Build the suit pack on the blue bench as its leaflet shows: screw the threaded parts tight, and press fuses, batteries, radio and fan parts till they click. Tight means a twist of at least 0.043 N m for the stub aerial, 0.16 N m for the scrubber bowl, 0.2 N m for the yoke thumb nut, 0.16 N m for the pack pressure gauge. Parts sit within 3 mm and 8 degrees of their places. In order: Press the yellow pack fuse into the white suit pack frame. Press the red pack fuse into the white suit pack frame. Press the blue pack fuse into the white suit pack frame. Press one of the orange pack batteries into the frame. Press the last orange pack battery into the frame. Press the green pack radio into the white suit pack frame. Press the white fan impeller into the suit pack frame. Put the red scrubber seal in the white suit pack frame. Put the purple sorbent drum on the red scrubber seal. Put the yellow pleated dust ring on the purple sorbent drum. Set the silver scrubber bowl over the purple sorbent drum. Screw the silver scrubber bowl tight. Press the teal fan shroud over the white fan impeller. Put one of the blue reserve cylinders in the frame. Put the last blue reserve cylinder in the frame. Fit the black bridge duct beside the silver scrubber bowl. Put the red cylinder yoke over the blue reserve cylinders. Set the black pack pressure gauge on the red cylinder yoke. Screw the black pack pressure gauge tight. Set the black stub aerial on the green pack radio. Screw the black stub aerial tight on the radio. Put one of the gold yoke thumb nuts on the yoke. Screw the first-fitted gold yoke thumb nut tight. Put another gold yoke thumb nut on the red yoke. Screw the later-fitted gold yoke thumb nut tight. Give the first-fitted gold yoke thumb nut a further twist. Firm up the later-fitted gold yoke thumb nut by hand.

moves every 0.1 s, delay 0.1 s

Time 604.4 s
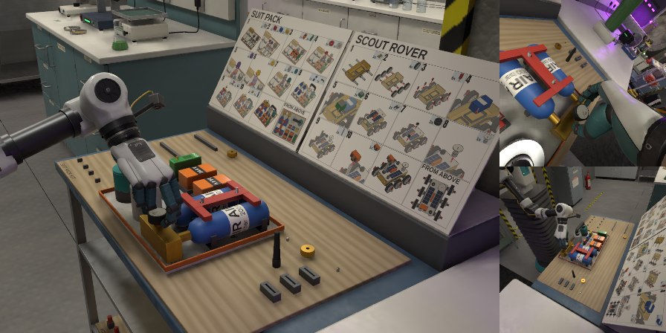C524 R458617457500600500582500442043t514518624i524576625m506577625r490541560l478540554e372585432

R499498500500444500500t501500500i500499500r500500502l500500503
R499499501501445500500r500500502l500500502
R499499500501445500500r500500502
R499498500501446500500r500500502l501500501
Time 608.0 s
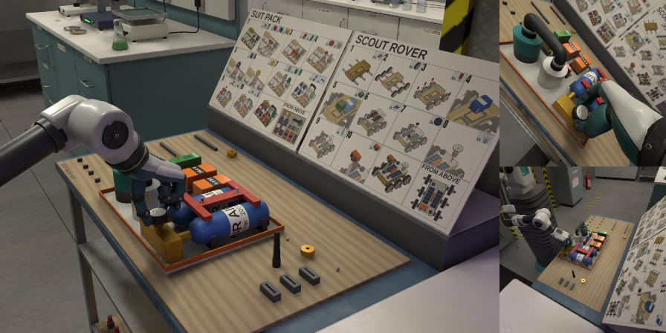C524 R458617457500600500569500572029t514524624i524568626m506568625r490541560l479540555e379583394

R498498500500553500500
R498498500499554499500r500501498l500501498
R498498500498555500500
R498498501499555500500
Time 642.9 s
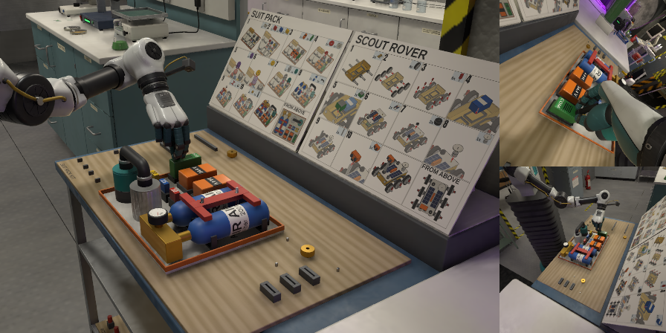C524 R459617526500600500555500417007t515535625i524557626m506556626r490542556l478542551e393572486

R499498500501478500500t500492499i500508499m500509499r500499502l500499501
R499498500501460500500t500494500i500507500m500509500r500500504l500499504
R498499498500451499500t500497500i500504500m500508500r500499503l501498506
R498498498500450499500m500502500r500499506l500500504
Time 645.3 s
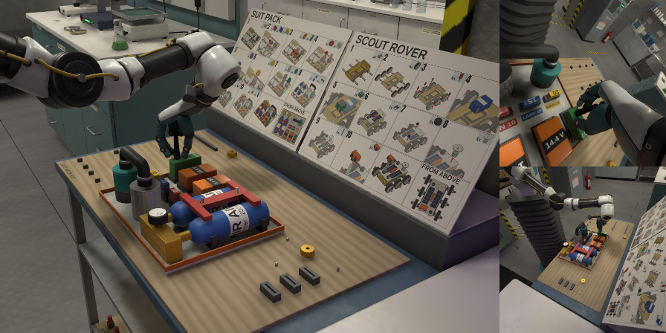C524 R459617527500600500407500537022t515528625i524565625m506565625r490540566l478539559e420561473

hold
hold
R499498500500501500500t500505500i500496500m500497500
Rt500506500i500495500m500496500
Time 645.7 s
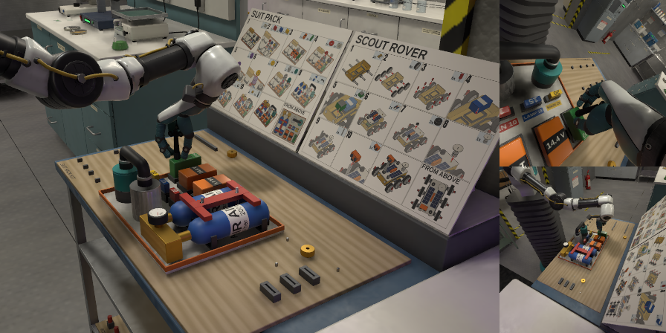C524 R459617527500600500407500537022t515528625i524565625m506565625r490540566l478539559e420561473

R498497499500502500500t500506500i500495500m500495500
Rt500506500i500495500m500495500
R498498498500502500500t500501499i500495500m500495500
R498498499500504500500i500494500m500495500
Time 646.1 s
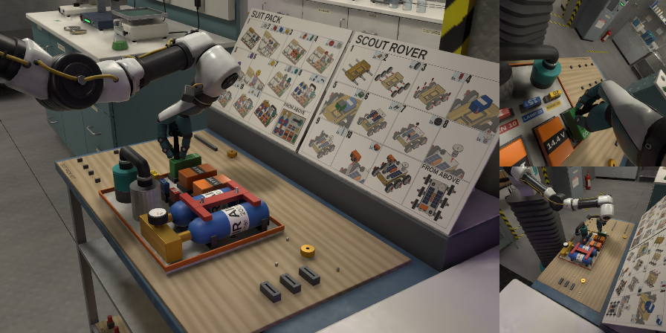C524 R459617526500600500408500539010t514533625i524559626m506559625r490540566l478539559e421561472

R498499500500517500500i499498500m500495500
R498498500500531499500i499500500m500495500
R499498498500539500500m500495500
R498498498501545500500t501507498i499494498m500499498
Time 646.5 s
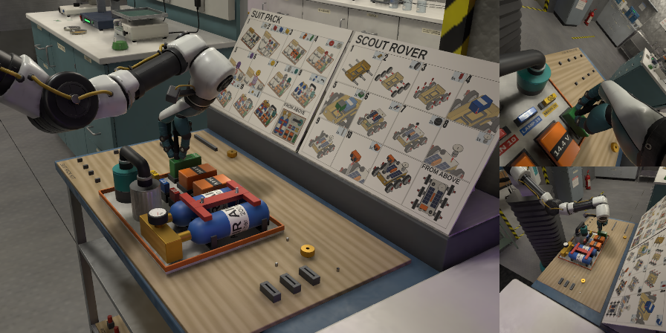C524 R459617527501600499425501566009t514532625i524557626m506554626r490540566l478539559e420568464

R498498499501549500500t502513497i499492498m500496497r500500497l501500498
R498499499500550500500t502516495i498490497m499493495
R498498500500551500500i498492497r500500497l501501497
R498498500501551499500t503514496i498492497m499491496r500500497
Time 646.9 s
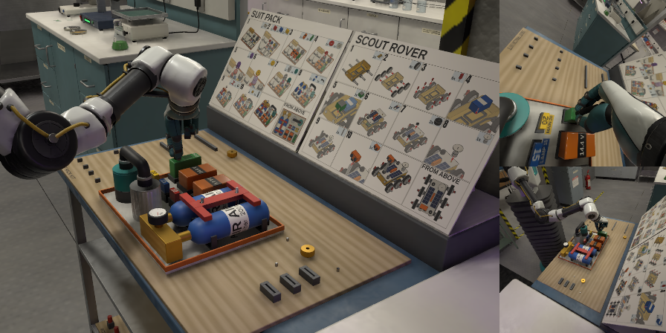C524 R459617526499600499486501599005t513535624i524554626m506555625r490540564l479539557e415579445

R498498500501551499500m500491496l501501498
R499498500500551499500t504514496r500500497l500500498
R499498500500550499500
R498498500499551499500r500501497l500500498
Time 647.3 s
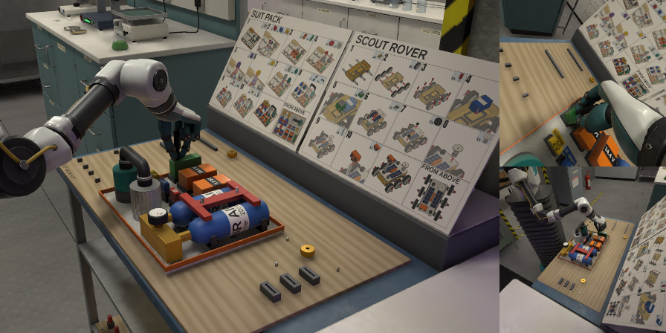C524 R459617526499600500557500582005t513535624i524554626m506555626r490540560l479540555e402588443

R498498500499551500500
R498498500499550500500i498491497r500501497l500501498
R498498500499550499500
R498498500499551499500
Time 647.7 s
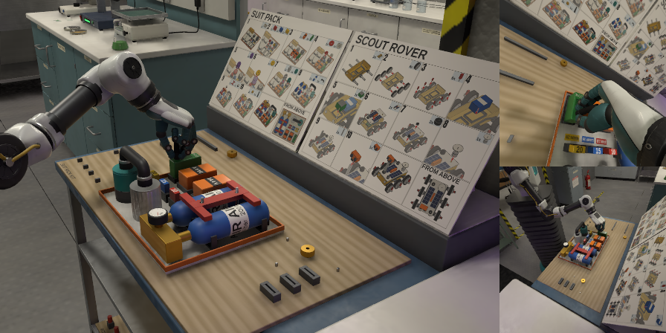C524 R459617526499600501597501522005t514535624i524555626m506555626r490541557l478541552e388590457

R498498500499551500500i498491496r500501499l500501499
R498498500499551500500
R498498500499551500500
R498498501499550500500
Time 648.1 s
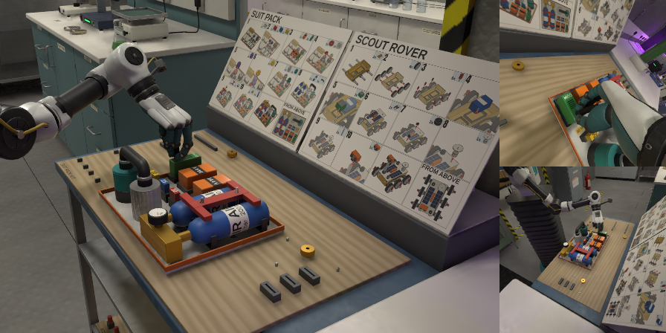C524 R459617526500600501587501450005t514535624i524554626m506555626r490542556l478542551e387583473

R498498500499541500500
R498497500499522500500
hold
Rt503509497i498494498m500494497r499501499
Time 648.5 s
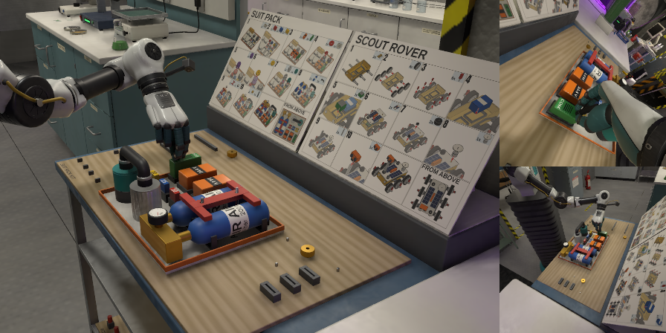C524 R459617526500600500555500416005t514535624i524554625m506555626r490542556l478542551e393572485

hold
hold
Rt502508498i499494498m500495498
R498498501500499500500t500503499i500498499m500498499
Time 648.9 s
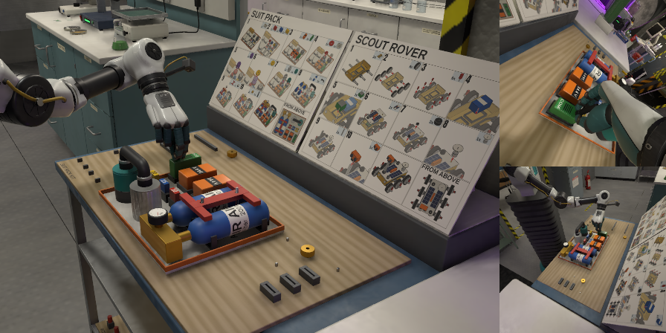C524 R459617526500600500555500416006t515534624i524555626m506555626r489543556l478542551e393572485

R498498500500498500500t500499500i500501500m500501500
R498498500500495500500t500497500i500503500m500503500
R498498500500478500500t500495500i500504500m500504500
R499499500500460500500t500493500i500509499m500509499r500499502l500500502
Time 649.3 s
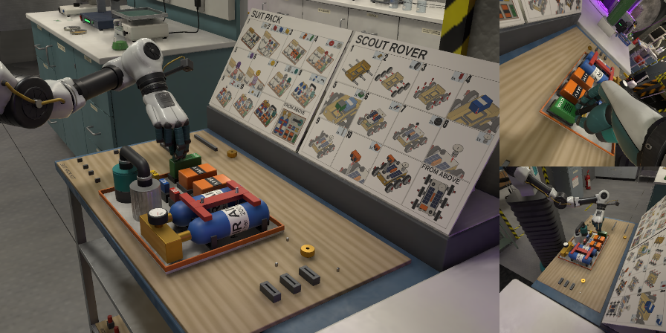C524 R459617527500600500561500421011t514532624i525558626m506558626r489543556l478542551e393573485

R499499499500452500500t500497500i500508499m500509499r501498506l501498505
R499498499500450500500t501499500i499505499r500499505l501497505
R499498499500450500500i499501500m500501500r500499503l501498505
R499498499500449499500m500498500r500498503l500500503
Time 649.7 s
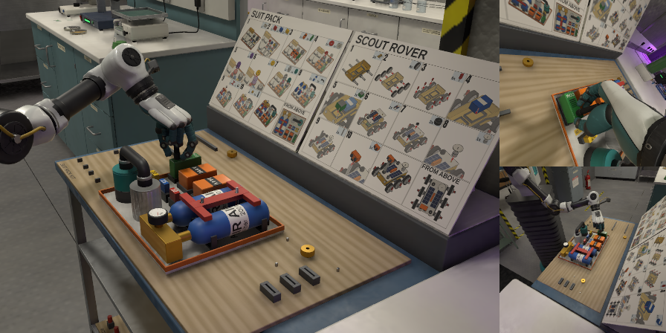C524 R458617527499600500598501480023t515528624i524566625m506567625r490541561l478539556e387585471

R499499499501450500500r500498503l500500502
R499499499501450500500r500499503l500500502
R499498500501450500500
R499498500500449500500r500501501l501500501
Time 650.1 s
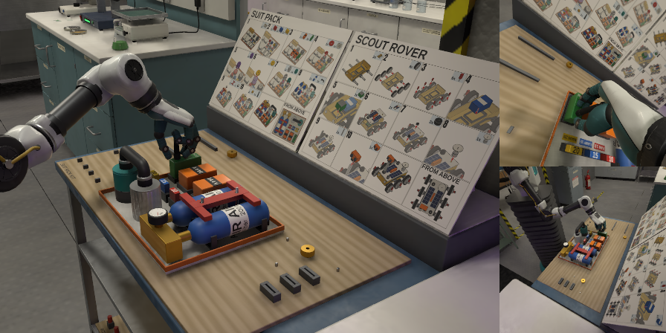C524 R459617526500600500586500551022t515528624i523565625m506565625r490539564l478539559e389590455

R499499500500449501500r500501501
R499499500500449501500r500501501
R499498500501450501500
R499498499500451501500
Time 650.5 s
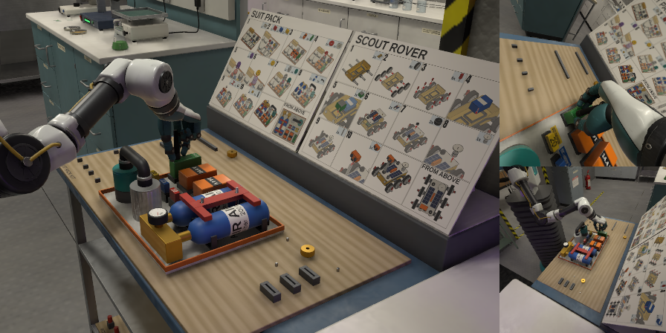C524 R458617527501600500519500598022t515528624i523565625m506565625r490540566l479539560e408585441

R499498499500450501500
R500498500500449501500
R500498500500449501500
R499498500500451502500
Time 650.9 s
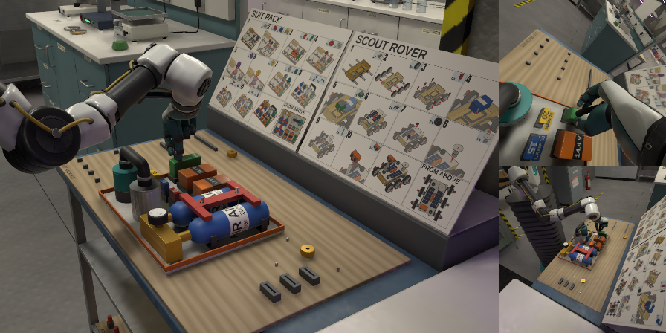C524 R459617526501600500456501590022t515528624i523565625m506565625r490540566l479539560e416578447

R498497500500455501500
R498497500500460501500
R498497499499468501500
R497496499499482500500
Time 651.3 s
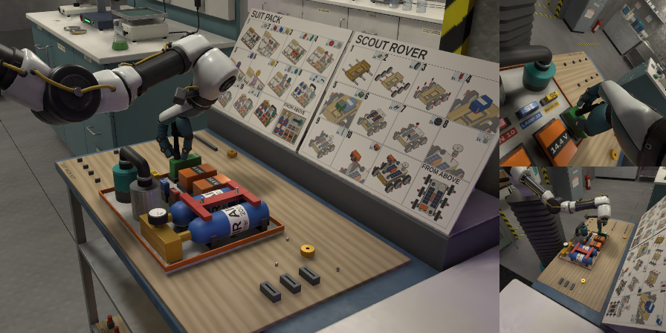C524 R459618527500600501411499546022t515528624i523565625m506565625r490540566l479539560e420565467

hold
R498498498
hold
hold
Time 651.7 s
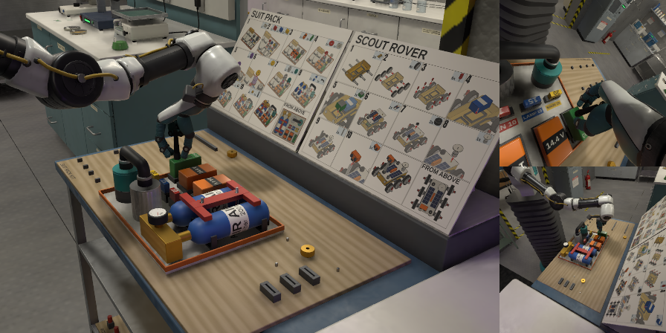C524 R459617527500600500407500537022t515528624i523565625m506565625r490540566l479539560e420561473

R498498499500501500500t500504500i500496500m500495500
hold
R498498499500502500500t500504500i500496500m500495500
Rt500504500i500496500m500495500
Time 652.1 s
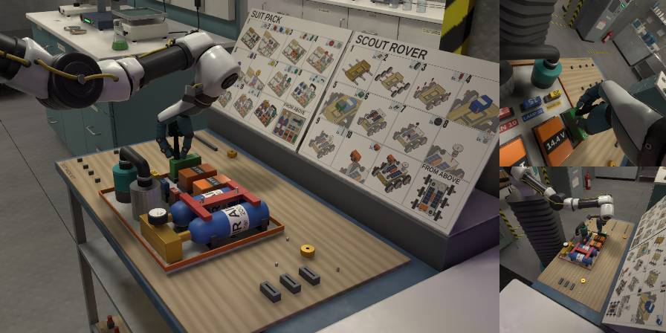C524 R459617527500600500408500538015t515531624i523562625m506561625r490540566l479539560e421561473

R498498499500502500500t500499500i500496500m500495500
R499498500500504500500i500495500m500495500
R499499500500517499500i500495500m500495500
R499498499500531499500i500495500m500500499
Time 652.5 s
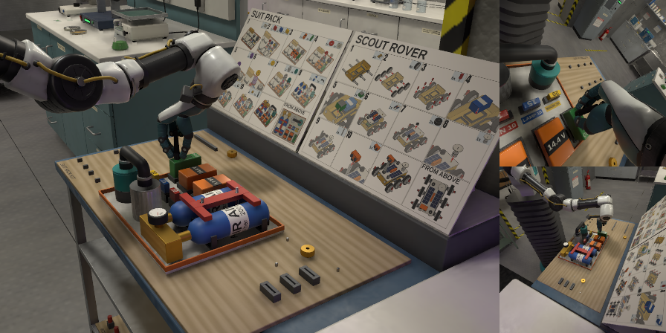C524 R459617527500600500413500549010t515531624i524557626m507555626r490540566l479539560e420564469

R498498497500539500500t500506499i499498499m500498499
R499498498501545500500t501512497i499497498m499496498r500500497l500500498
R499499499501549500500t501516495i498495497m499493497
R498498499501551500500t502513496i499494497m499492496r500500497l501500497
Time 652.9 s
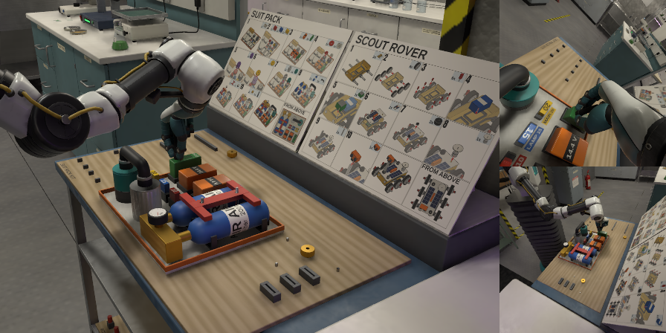C524 R459617526500600499459501591006t515535624i523556625m506555625r490540564l479539558e417576448

R498498500500551500500i499492497m500491496r500500497
R498498500500551500500l501501498
R498498500501551499500i498493498r500500497l500500498
R497498500501551499500t501512496i498494498l500500498
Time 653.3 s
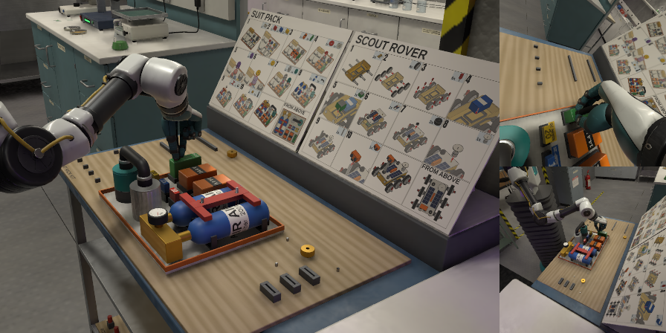C524 R459617526499600499523501597005t515535624i524555625m507555625r490540561l479540556e409583441

R497498500500551500500r500501497l500500498
R498498500499551500500
R498498500499551500500r500501498l500501498
R497498500499550499500
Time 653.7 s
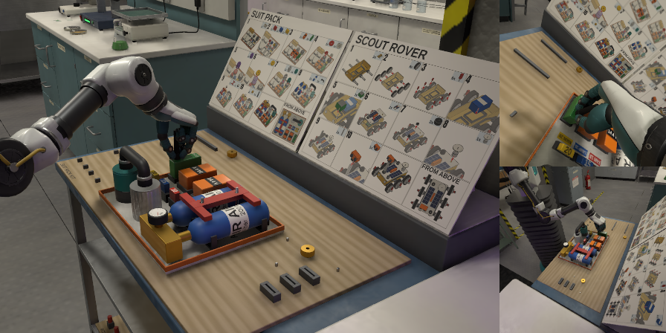C524 R459617526499600500583501556006t515535624i524555625m507555626r490541558l479540553e394590449

R497498500499551499500
R498498500500551500500r499501499l500501499
R498498501500551500500
R498498501499551500500
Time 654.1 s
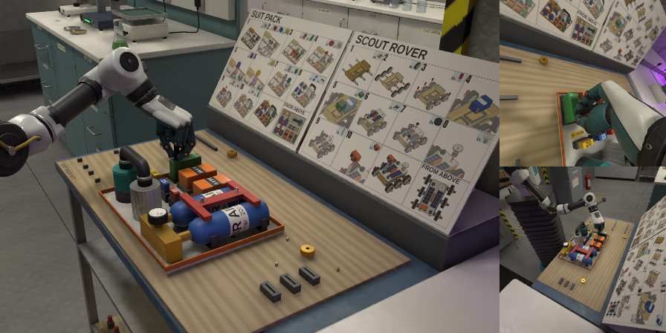C524 R459617526500600501597501476006t515535624i524555625m507555626r490542557l478541552e386586469

R498498501499550500500t502512496m499491495r500502499l500500499
R498498501500551500500
R498498501500541500500
R498497500499522500500
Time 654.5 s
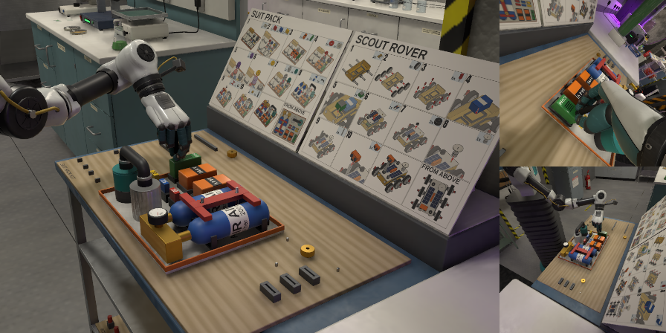C524 R459617526500600501564500423006t515535624i524555625m507555625r490543556l478542551e391577481

hold
R498497500500501500500t501510497i499495498
Rt501507498i499496498m499492496
Rt501508498
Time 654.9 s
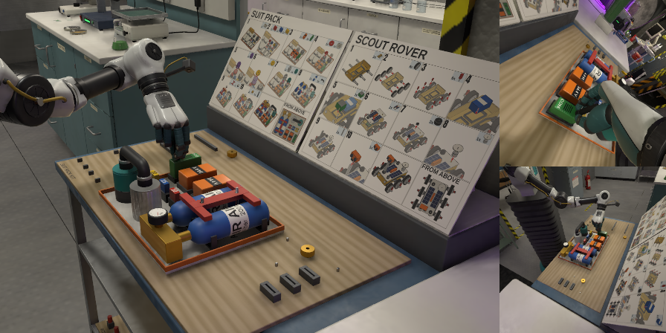C524 R459617526500600500555500416006t515535624i524556625m507555625r490543556l478541551e393572486

Rt500505499i499497499m499496498
R498498501500499500500t500501500i500499500m501500500
Rt500498500i500502500m501502500
R498498500500498500500t500496500i500503500m501504500
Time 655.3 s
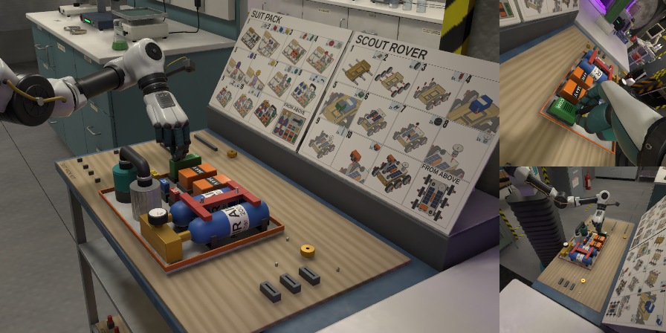C524 R459617526500600500555500417008t515534624i524557625m507557626r490543556l478541551e393572486

R499498500500489500500t500493500i500507500m500508500r500499502l500499501
R499498500501470500500t500496500i500508500m499509499r500498504l501499504
R499499499501456500500i500505500m499508499r500496505l501499503
R498499498500450499500m499502500r500498506l501499505
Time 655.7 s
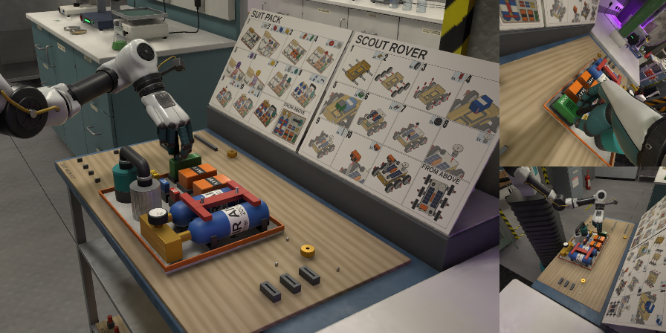C524 R458617527499600500577501436021t515528624i524565625m507565625r490542559l478540553e391577482

R499498498500450499500m500499500r500500504
R499498499500450500500i500499500r500501503l500500503
R499499500500449500500r500500502l500500502
R499499500500450500500m500499500r500500502l500500502
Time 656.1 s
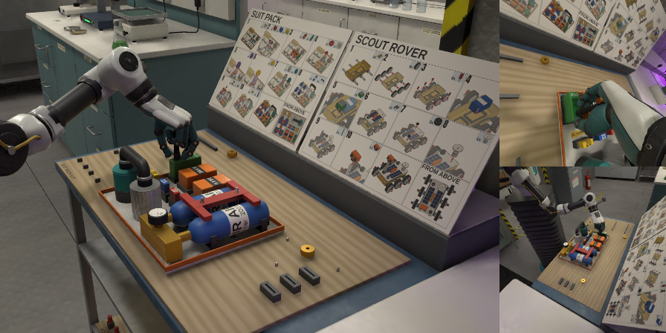C524 R458617527499600500599501514022t515528624i524565625m506566625r490541564l478540558e387589461

R499498499500449500500r500500502
R499498499501450500500
R499499499501450500500
R499499500501450501500l501499501
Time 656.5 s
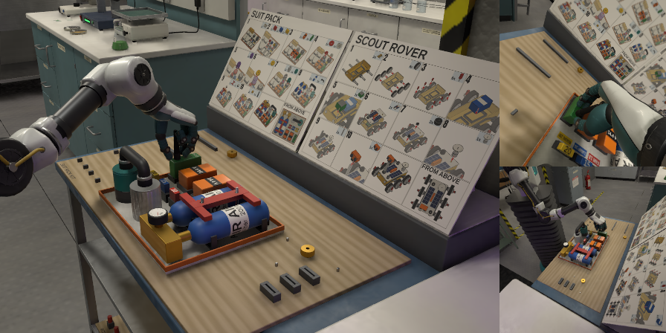C524 R459617526500600499570500572021t515528624i524564625m506565625r490540566l478540559e394590449

R499498500500450501500
R499498500500450501500
R499498500500450501500
R500498500500449501500
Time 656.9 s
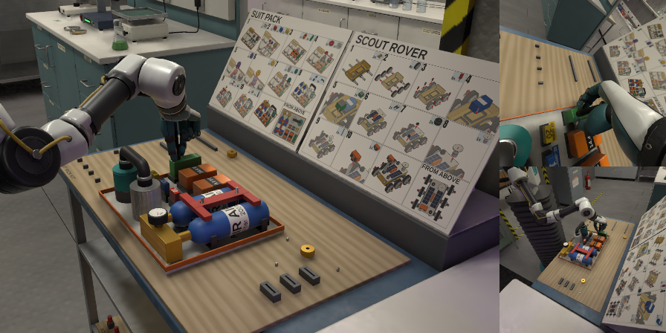C524 R458617526501600499503501600021t515528624i524564625m506565625r490540566l479539560e409584441

R500498500500450501500
R499498500500449502500
R498497500500452502500
R499497500500457501500
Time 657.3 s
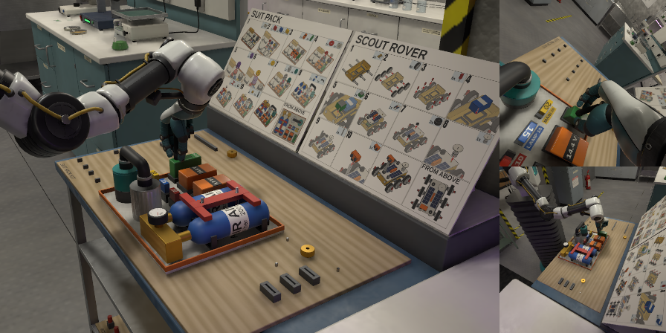C524 R459618527501600500429500570021t515528624i524564625m506565625r490540566l479539560e419571459

R499497499500461500500
R497497499499473500500
R497497499499488500500
hold
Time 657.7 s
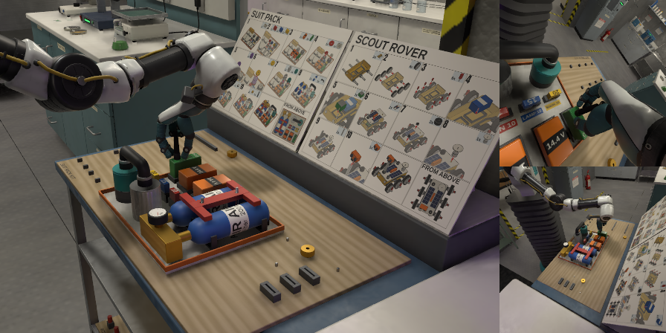C524 R459618527500600500408500538021t515528624i524564625m506565625r490540566l479539560e420562472

R498497498
hold
R498498499
Rt500501500i500498500m500499500
R498498499500501500500t500504500i500495500m500496500
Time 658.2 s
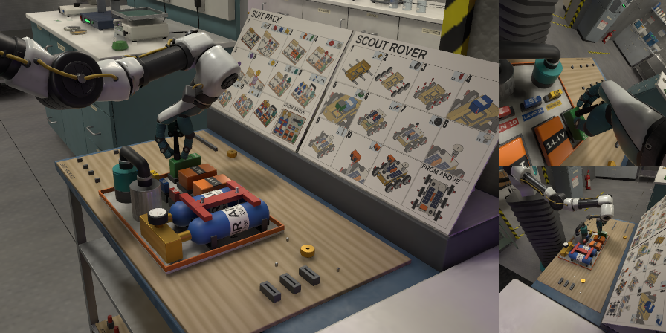C524 R459617526500600500407500537021t515528624i524564625m506565625r490540566l479539560e420561473

hold
R499498499500501500500t500503500i500495500m500496500
R499498500500502500500t500503500i500495500m500496500
R498498500500502500500t500503500i500495500m500496500
